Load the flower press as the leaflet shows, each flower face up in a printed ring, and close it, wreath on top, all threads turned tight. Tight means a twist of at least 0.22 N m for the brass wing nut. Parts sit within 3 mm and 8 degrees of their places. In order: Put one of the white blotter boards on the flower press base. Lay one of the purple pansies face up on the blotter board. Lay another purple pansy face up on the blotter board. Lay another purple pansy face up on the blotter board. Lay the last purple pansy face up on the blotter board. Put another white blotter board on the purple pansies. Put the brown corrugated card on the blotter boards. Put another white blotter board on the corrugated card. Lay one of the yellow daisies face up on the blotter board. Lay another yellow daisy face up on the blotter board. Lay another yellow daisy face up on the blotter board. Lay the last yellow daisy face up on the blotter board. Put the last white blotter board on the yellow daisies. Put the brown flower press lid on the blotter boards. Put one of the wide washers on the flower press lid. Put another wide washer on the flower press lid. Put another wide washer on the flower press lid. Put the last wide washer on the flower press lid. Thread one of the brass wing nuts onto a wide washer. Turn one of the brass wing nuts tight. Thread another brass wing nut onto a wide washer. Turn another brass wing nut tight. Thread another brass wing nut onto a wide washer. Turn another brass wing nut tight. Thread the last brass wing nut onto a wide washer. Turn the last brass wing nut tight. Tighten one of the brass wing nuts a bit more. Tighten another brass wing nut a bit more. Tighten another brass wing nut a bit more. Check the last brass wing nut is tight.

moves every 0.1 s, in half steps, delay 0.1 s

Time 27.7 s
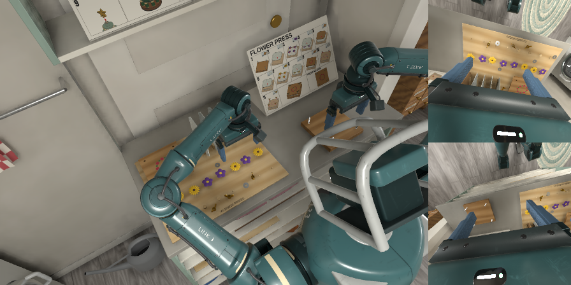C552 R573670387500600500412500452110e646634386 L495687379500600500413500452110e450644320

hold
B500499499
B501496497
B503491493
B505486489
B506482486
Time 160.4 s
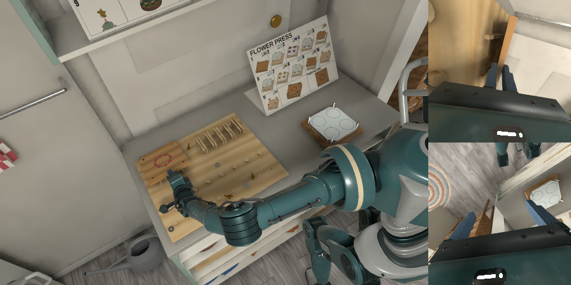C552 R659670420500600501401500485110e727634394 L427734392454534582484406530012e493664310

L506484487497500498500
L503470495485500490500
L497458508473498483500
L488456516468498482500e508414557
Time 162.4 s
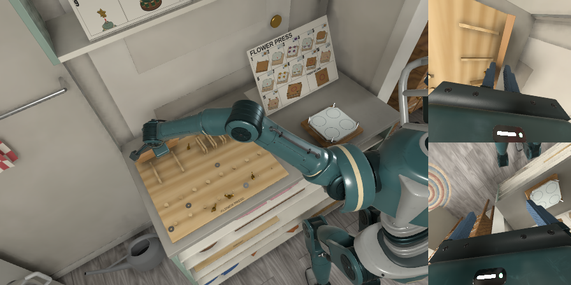C552 R659670420500600501401500485110e727634394 L420710406476587543457451576022e500635363

hold
L499504502
L495512507
L494516508
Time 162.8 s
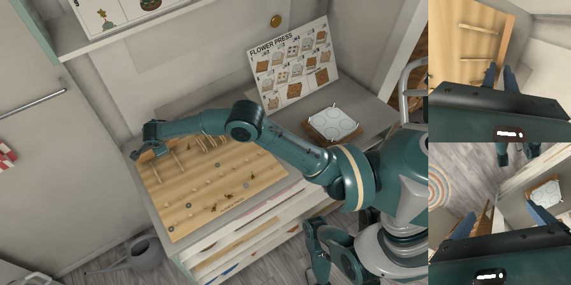C552 R659670420500600501401500485110e727634394 L419710406476587542458451576019e500635363

L495514507
L498508503
hold
hold
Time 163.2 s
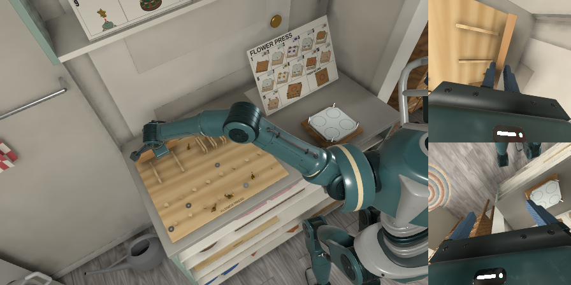C552 R659670420500600501401500485110e727634394 L418713407476587542457451576019e499637364

L500500500500500500481
hold
hold
hold
hold
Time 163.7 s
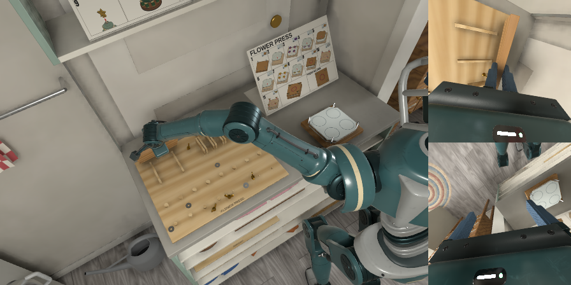C552 R659670420500600501401500485110e727634394 L418712408476587543458451576012e499637364

L501504498
hold
hold
L501488498
L501470498
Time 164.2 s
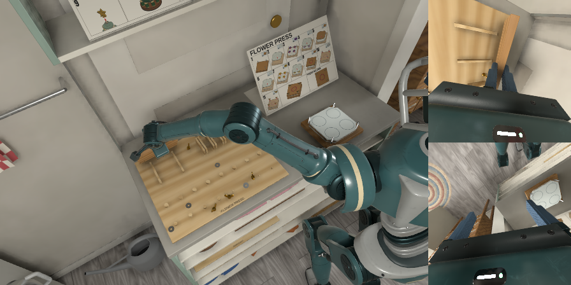C552 R659670420500600501401500485110e727634394 L418712407475587544458450576012e499637364

L506444502498502499500
L518432503503504500500
L537438504507508500500
L558460505511514498500
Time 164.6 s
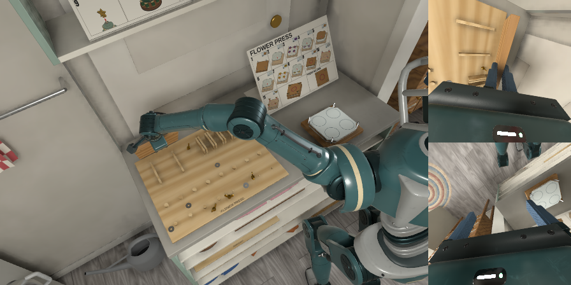C552 R659670420500600500401500485110e727634394 L421701407478587543459451577012e502633363

L581484506517520497500e522458425
L597504508521526495500e510474392
L608514510522530493500e504492390
L611518510522530493500e503500406
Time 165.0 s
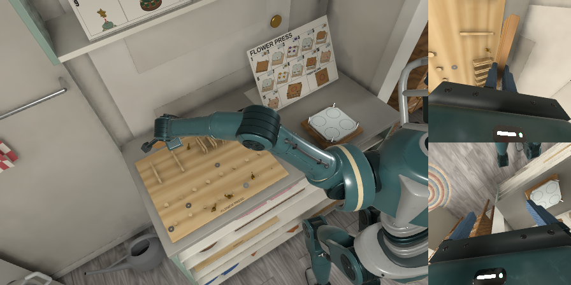C552 R659670420500600500401500485110e727634394 L440699409489581557470443576012e507625348

L611518510522528493500
L613520510520528492500
L613520510519530494500
L611520513521530495500
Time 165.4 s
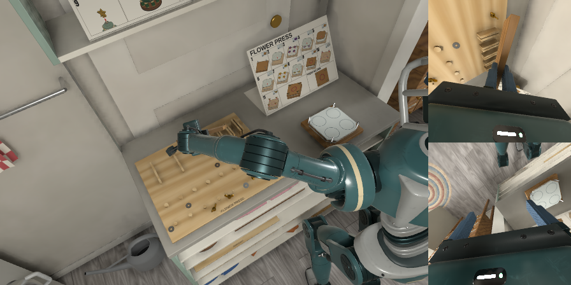C552 R659670420500600500401500485110e727634394 L464704411506572569483432572012e508626330

L610520514522528493500
L610520514520530492500
L612518516520530492500
L609518519522528493500
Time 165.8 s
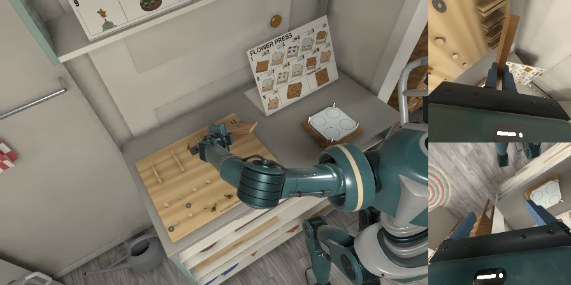C552 R659670420500600500401500485110e727634394 L489708414526560576495422563012e505633318

L610518522522528493500
L609520523522530493500
L609520526522530493500
L606518526520528492500
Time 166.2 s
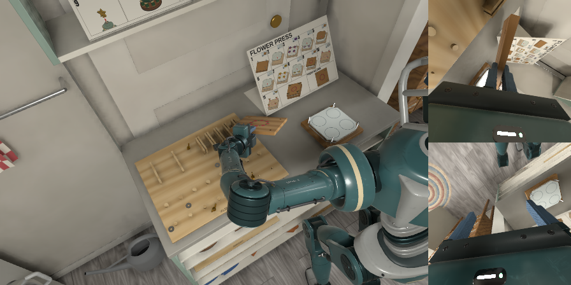C552 R659670420500600500401500485110e727634394 L513713420545546577504413550012e498645314

L608518528520528492500
L608518530522530493500e458572549
L604520533522530493500
L603520534522528493500
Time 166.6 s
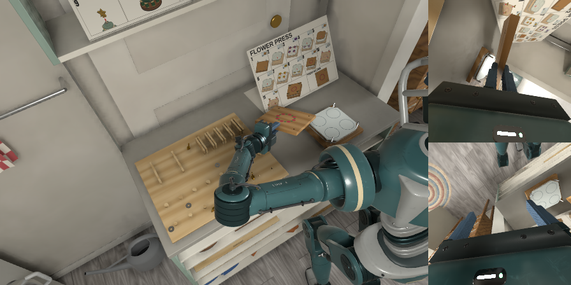C552 R659670420500600501401500485110e727634394 L536717426563532571509406534012e489661321

L606518534522528493500
L604518533520528492500
L602518533520528492500
L599518533522528493500
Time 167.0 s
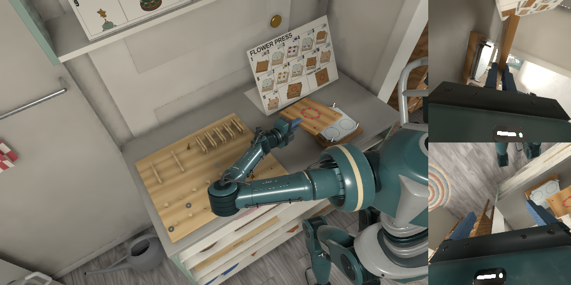C552 R659670420500600501401500485110e727634394 L559722433578518559510402517012e483682336

L581514528516522494500
L558510519511516495500
L530504509507508497500
L508500503
